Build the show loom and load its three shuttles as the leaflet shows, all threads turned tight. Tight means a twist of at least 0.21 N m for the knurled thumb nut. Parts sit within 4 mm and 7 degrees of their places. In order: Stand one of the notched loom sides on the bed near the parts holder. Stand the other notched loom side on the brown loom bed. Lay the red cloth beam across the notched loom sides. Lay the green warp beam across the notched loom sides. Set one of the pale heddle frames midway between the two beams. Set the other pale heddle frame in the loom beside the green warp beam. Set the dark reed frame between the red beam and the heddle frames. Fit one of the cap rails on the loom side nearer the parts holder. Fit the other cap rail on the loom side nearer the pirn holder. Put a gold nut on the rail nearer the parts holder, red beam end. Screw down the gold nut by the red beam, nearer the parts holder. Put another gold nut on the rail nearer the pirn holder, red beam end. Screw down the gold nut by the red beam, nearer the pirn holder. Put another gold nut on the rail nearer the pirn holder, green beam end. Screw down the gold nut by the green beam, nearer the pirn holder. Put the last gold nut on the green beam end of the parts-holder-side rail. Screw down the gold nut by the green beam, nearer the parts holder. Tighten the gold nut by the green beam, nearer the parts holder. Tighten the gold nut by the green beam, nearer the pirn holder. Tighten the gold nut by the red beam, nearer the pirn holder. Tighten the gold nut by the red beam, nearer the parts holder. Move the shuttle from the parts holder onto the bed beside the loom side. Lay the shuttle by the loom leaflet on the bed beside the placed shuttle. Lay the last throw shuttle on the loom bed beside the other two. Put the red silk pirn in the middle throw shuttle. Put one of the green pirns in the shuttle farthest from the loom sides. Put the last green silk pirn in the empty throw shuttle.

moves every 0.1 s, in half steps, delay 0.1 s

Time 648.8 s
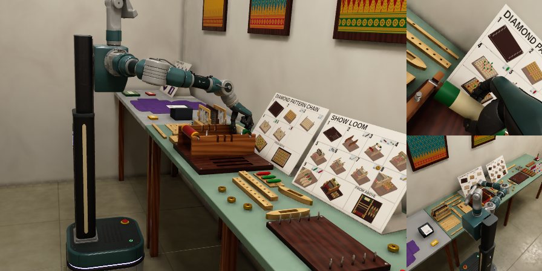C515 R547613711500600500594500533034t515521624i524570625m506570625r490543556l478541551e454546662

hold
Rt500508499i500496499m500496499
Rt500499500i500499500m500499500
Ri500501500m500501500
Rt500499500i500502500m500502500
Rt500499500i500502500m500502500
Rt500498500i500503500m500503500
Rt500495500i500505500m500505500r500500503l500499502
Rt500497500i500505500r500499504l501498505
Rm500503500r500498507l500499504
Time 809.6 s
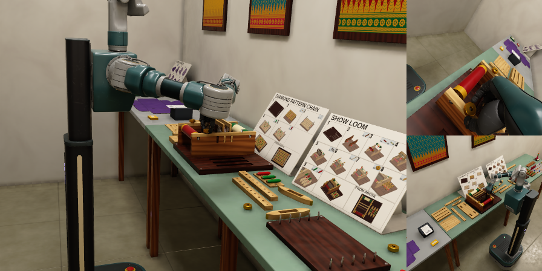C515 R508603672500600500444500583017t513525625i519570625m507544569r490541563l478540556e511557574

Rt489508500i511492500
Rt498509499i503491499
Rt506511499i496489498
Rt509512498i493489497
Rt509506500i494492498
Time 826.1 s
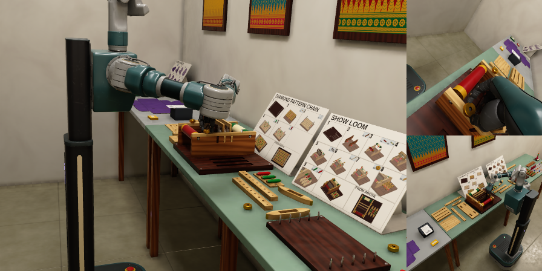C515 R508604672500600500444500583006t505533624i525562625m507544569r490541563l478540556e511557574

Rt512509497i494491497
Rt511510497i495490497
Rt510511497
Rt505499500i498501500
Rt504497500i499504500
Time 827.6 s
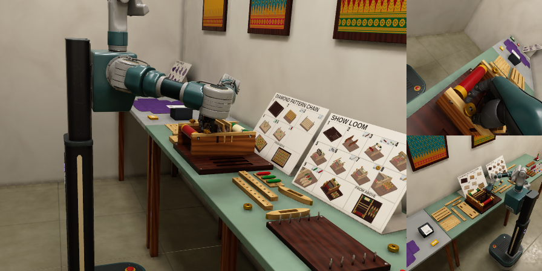C515 R508604672500600500444500583001t502536624i530560625m507544569r490541563l478540556e511557574

Rt509505499i494492497
Rt510505499i494492497
Rt511506498i494492496
Rt511507497i493492496
Rt511509497i493491497
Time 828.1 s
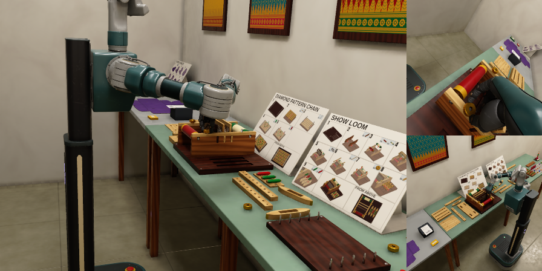C515 R508604672500600500444500583007t507532625i524563625m507544569r490541563l478540556e511557574

Rt511510497i494490497
Rt510511497i496490497
hold
Rt504498500i498503500
Rt504495500i499505500
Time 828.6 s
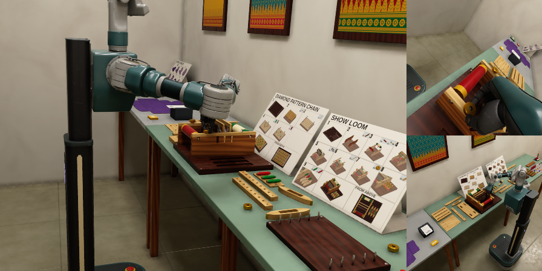C515 R508604672500600500443500582011t514529625i516565625m507544569r490541563l478540556e511557574

Rt502496500i500505500
Rt494498500i506502500
Rt486503500i512498500
Rt483507500i515494500
Rt489508500i511492500
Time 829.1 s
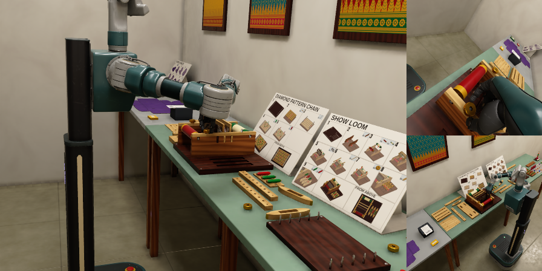C515 R508604672500600500444500583015t507526625i524569625m507544569r490541563l478540556e511557574

Rt498509499i503491499
Rt506511499i496489498
Rt509512498i493489497
Rt509506500i494492498
Rt509505499
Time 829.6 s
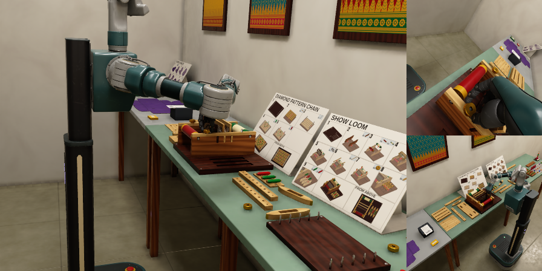C515 R508604672500600500444500583001t502536624i529560625m507544569r490541563l478540556e511557574

Rt510505499i495493497
Rt511505498i494493496
Rt513506498i493493497
Rt513507498i492493497
Rt514508498i493492497
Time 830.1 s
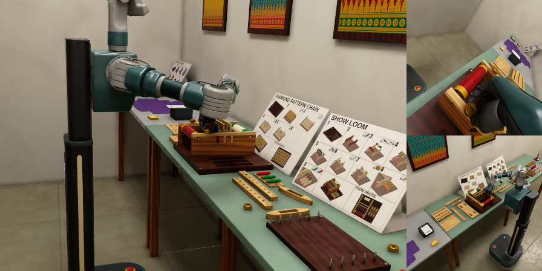C515 R508604672500600500443500582006t504533624i524563625m507544569r490541563l478540556e511557574

Rt514509497i494491497
Rt514510497
Rt508508498i499493498
Rt507501500i499500500
Rt507495501i499507501
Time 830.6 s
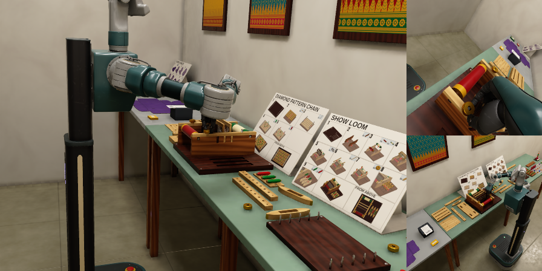C515 R509604673500600500444500583008t510531624i516563624m507544569r490541563l478540556e511557574

Rt507494501i499508501
Rt505496500
Rt501498500
hold
hold
Rm500500501
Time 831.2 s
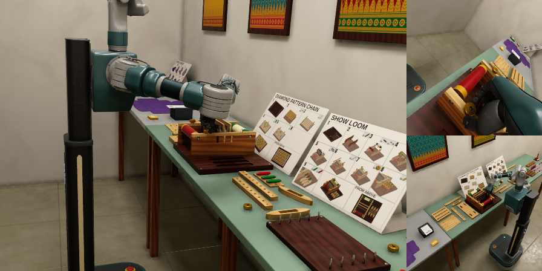C515 R508604672500600500444500583019t517524625i515571625m507544569r490541563l478540556e511557574

Rt498500500i500499500m500500502r500500502l500499502
Rr500499503l501499503
Rt499497500i501502500m499500502r500500502
Rm499500502r500500502
Ri500502500m500500502
Rt500499500m500500502
hold
Rm500499501
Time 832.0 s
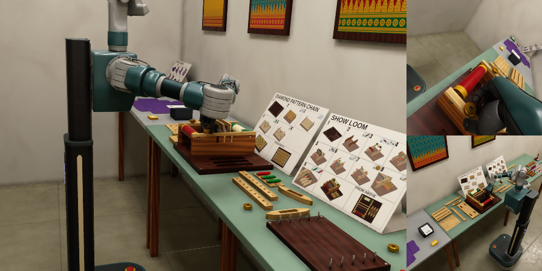C515 R508604672500600500444500583022t515521625i515573626m506544573r490540566l479539559e511557574

R498496501
R498482501
R499464498
R501450482500502500500
R507454462
R515482430500504500500
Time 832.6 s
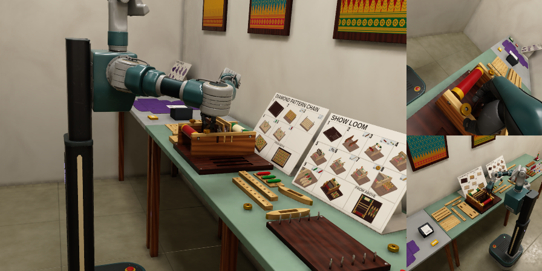C515 R509596670500600500444500583022t515521625i515573626m506543574r490540566l479539559e511555573

R523512407500506500500
R527530392500508500500e440496417
R527532392500506500500
R526532395500506500500
R527532397498506501500
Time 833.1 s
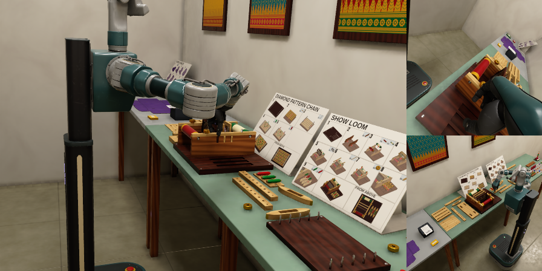C515 R515600645500600501449500586022t515521625i515573626m506543574r490540566l479539559e498553554

R529530396498508501500
R526530395500508500500
R525532393500506500500
R526532395498506501500
R529530396497506499500
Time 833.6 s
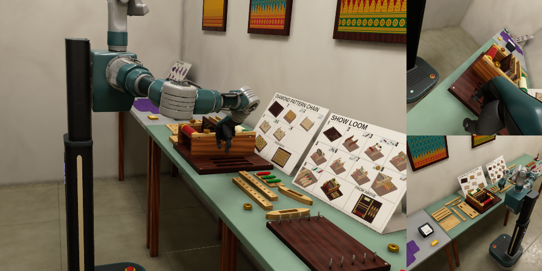C515 R523609618500600501454499589022t515521625i515573626m506543574r490540566l479539559e482552541

R528530394499508498500
R526530395499508498500
R526530395500506500500
R526530395498506501500
R528530394498506501500
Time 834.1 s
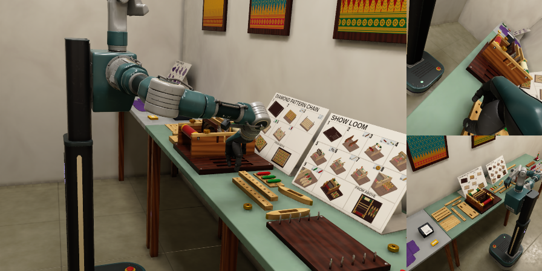C515 R531617590500600501460499592022t515521625i515573626m506543574r490540566l479539559e473550535

R526530395499508498500
R527530397499508498500
R525528402
R522524414498504501500
R514518437498504501500
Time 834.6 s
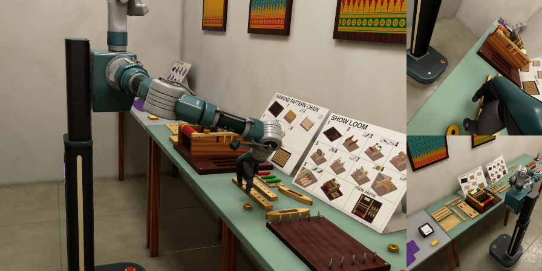C515 R538625564500600501465499594022t515521625i515573626m506543574r490540566l479539559e473551535

R508510459
R503502481499502498500
hold
hold
hold
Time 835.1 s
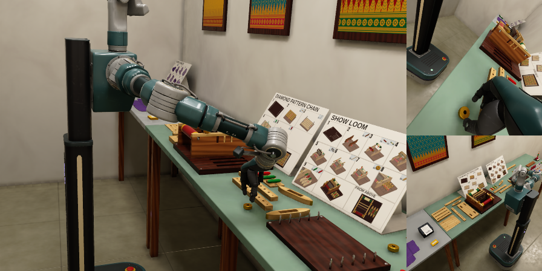C515 R540627556500600501467499594022t515521625i515573626m506543574r490540566l479539559e475553537

R499508503
R499518503
R498528501498498501500
R498532501
R498528501
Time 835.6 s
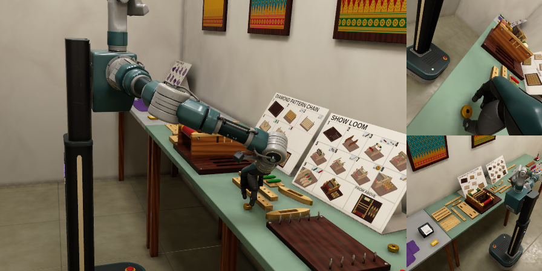C515 R540631556499600500466500594022t515521625i515573626m506543574r490540566l479539559e477554537

R496522502
R496512502
hold
hold
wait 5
Rt500506500i500494500
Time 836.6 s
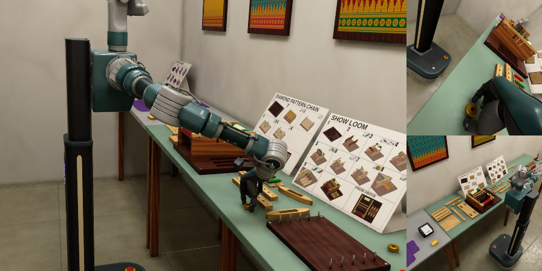C515 R540635556499600500466500594022t515521625i515573626m506543574r490540566l479539559e478556539

hold
Rt500506500i500494500
Rt500505500i500494500
Rt500501500i500498500
Rt500505498i501495498r500500499
